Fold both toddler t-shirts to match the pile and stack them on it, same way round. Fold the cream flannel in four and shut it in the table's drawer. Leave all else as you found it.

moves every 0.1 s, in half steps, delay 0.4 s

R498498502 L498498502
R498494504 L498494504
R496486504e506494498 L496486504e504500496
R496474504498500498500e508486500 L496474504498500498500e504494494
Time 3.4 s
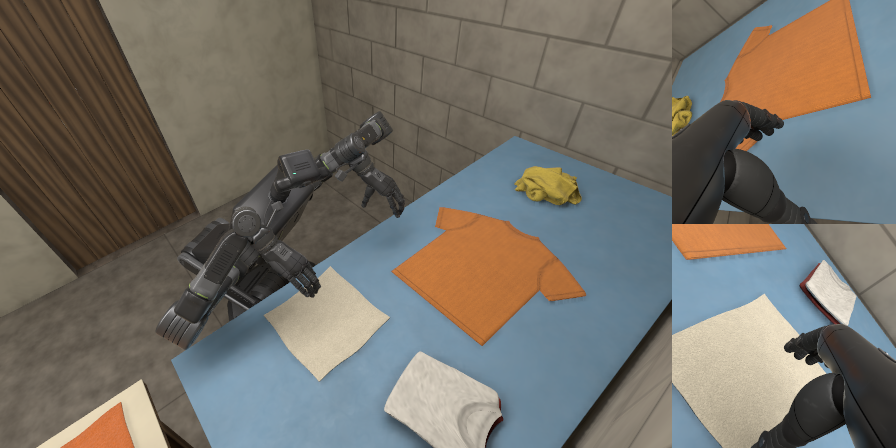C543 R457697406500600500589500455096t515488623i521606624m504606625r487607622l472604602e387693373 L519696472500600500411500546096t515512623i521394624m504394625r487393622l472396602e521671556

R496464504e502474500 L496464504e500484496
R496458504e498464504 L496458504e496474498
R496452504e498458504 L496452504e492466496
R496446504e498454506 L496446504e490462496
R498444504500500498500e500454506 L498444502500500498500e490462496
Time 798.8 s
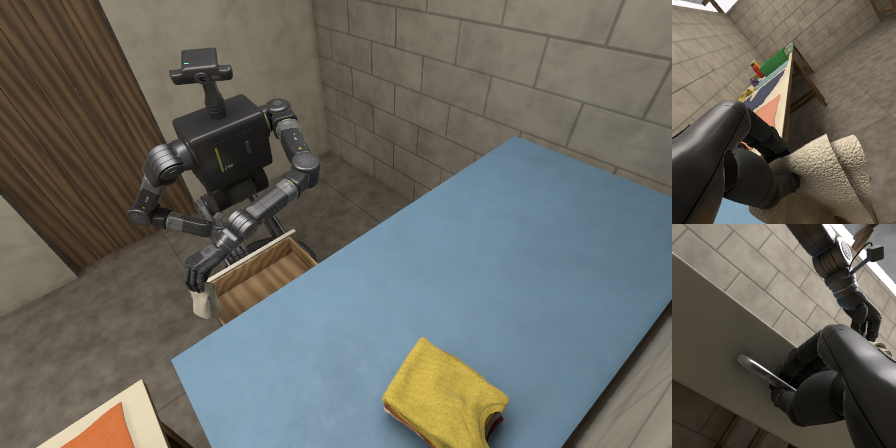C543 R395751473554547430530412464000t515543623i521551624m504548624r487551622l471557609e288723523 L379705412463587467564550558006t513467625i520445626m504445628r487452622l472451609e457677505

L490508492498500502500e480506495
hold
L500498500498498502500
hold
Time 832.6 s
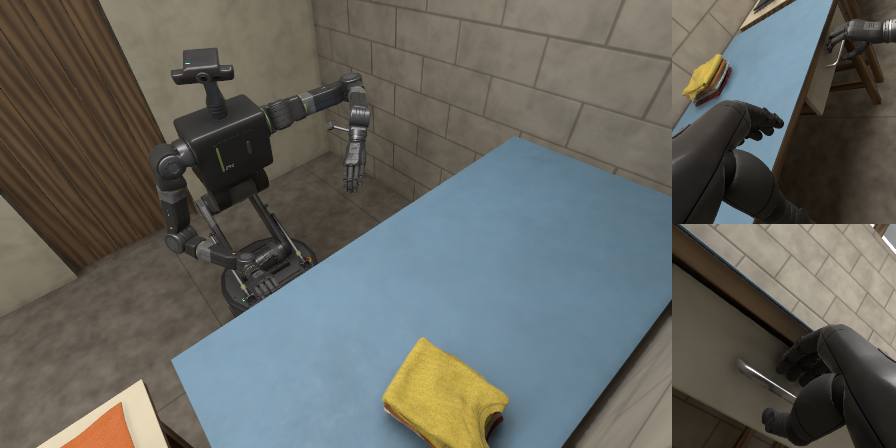C543 R432749427554547431529412463045t515517624i521577626m504577625r488578622l473580609e325742500 L496698514496599486521514597096t515513623i521394624m504394625r487393622l472397603e501659621

R461472539504498502500
R457472535506496504500
R453472531506496506500
R453472529506496506500
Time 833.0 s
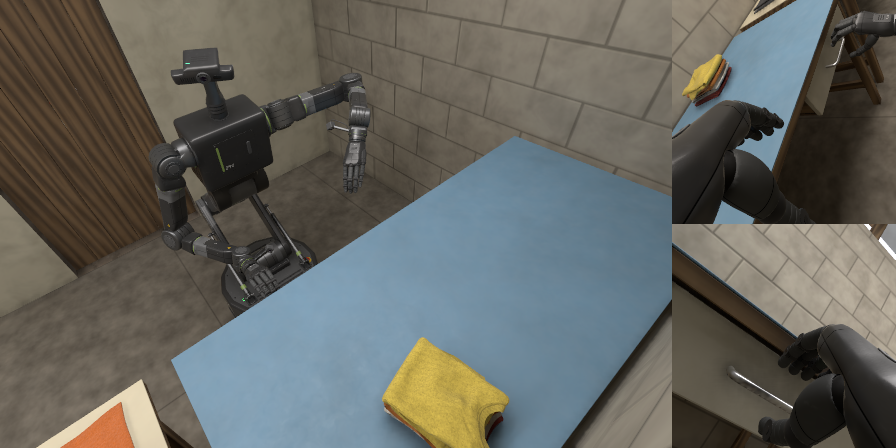C543 R426745433554547431530412463057t515511624i521582626m504583625r488583622l473585609e319741506 L495698514496599486521514597096t515513623i521394624m504394625r487393622l472397603e501659621

R455472525506496504500
R457474521504496504500
R460480515504498504500
R466484511
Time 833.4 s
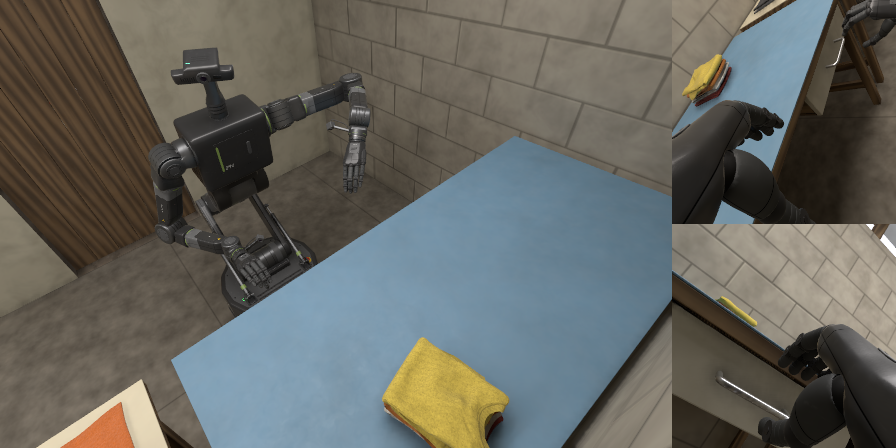C543 R418740440554552434533414460057t515511624i521582626m504583625r488583622l473586609e310738513 L495698515496599486521514597096t515513623i521394624m504394625r487393622l472397603e501659621

R478490507502498502500
hold
hold
R500500498
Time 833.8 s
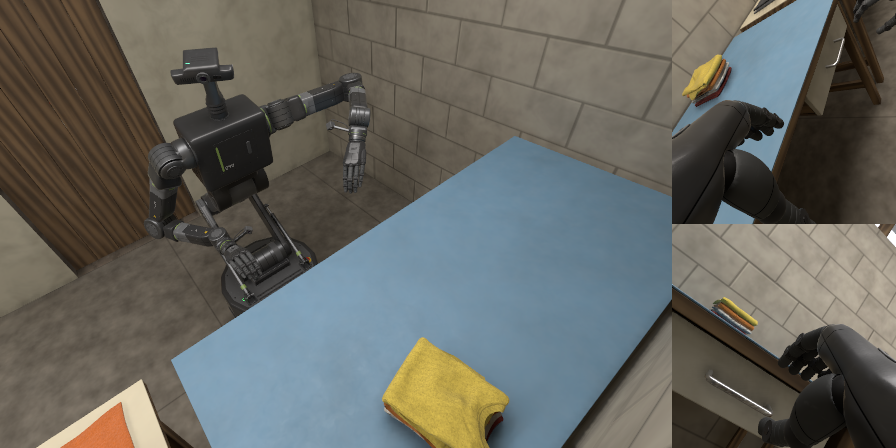C543 R410735445554555437536417458057t515511624i521582626m504583625r488583622l473586609e301733514 L495698515496599486521514597096t515513623i521394624m504394625r487393622l472397603e501659621

hold
hold
hold
hold
R500500496
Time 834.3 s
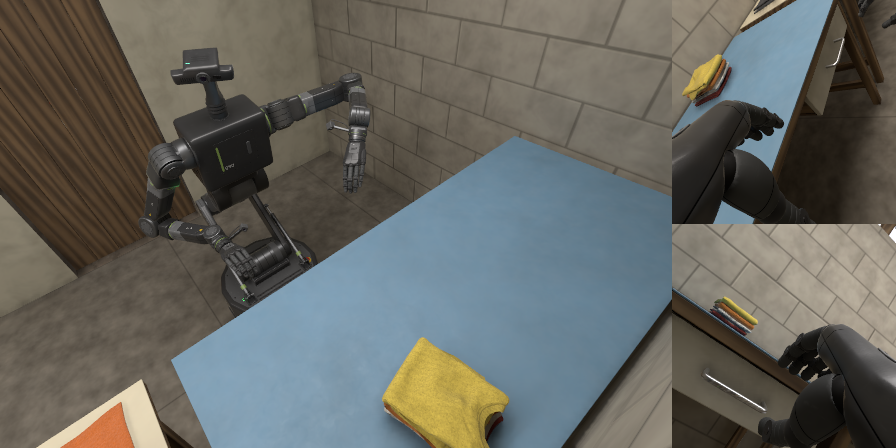C543 R408735446554556437537417458057t515511624i521582626m504583625r488583622l473586609e299732514 L495698515497599486521514597096t515513623i521394624m504394625r487393622l472397603e501659621

hold
hold
hold
hold
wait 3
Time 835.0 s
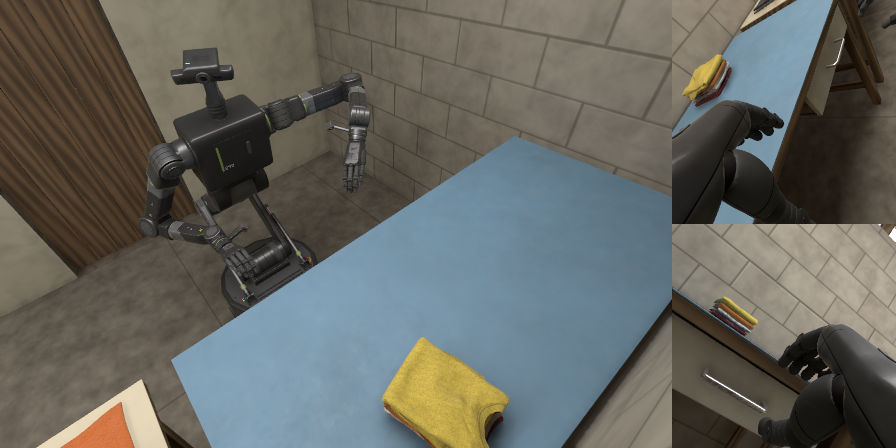C543 R408735445554556438537417458057t515511624i521582626m504583625r488583622l473586609e299732513 L495698515497599486521514597096t515513623i521394624m504394625r487393622l472397603e501659621

hold
hold
hold
hold
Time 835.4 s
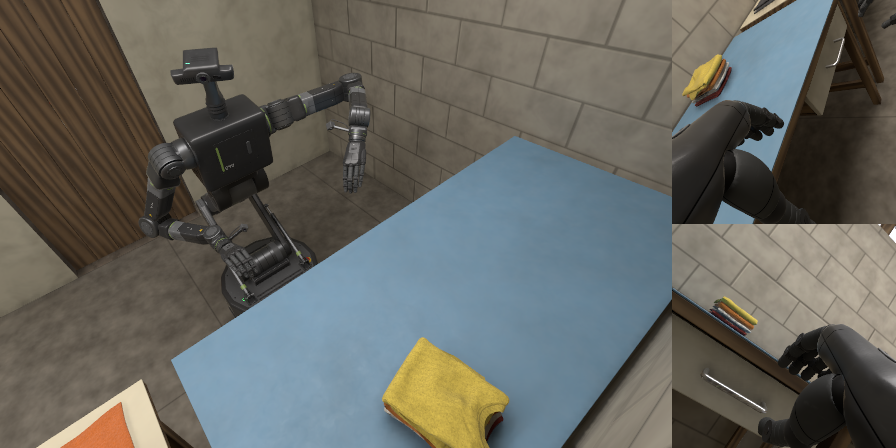C543 R408735445554556437537417458057t515511624i521582626m504583625r488583622l473586609e299732513 L495698515497599486521514597096t515513623i521394624m504394625r487393622l472397603e501659621

hold
hold
hold
hold
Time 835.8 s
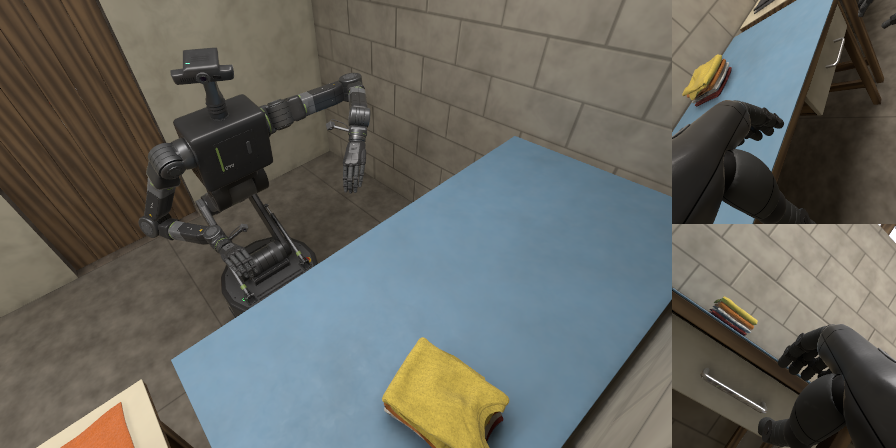C543 R408735445554556437537417458057t515511624i521582626m504583625r488583622l473586609e299732513 L495698515497599486521514597096t515513623i521394624m504394625r487393622l472397603e501659621

done
